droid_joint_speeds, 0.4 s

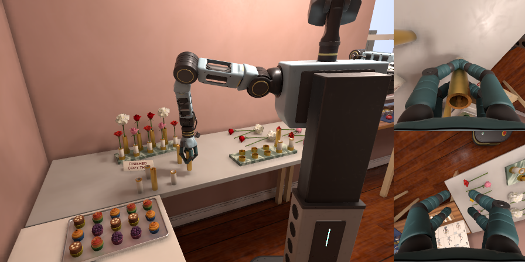R joints 107 65 -102 87 -83 94 111, 501 -388 1136, 0 0 -100, 0 100 0, 32, tips 19 -24 131, 19 24 131, -19 24 131, -19 -24 131. L joints 18 108 -74 109 -88 33 -124, 230 525 882, 0 0 -100, -60 -80 0, 0, tips 19 2 130, 19 -4 130, -19 -3 130, -19 4 130. Torso joints 808. Base. Camera -831 439 1442, 93 4 -35, 3 -100 -3

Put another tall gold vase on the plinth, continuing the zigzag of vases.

[0.00, 0.00, 0.00, 0.00, 0.00, 0.00, 0.00, 0.71, 0.000, 0.000, 0.000, 0.000, 0.000, 0.000, 0.000, 0.000, 0.000, 0.000, 0.000, 0.000, 0.17, -0.28, 0.27, 0.38, -0.59, 0.53, 0.85, 1.00, 0.000, 0.000, 0.000, 0.000, 0.000, 0.000, 0.000, 0.000, 0.000, 0.000, 0.000, 0.000, 0.000, 0.000, 0.000, 0.000]
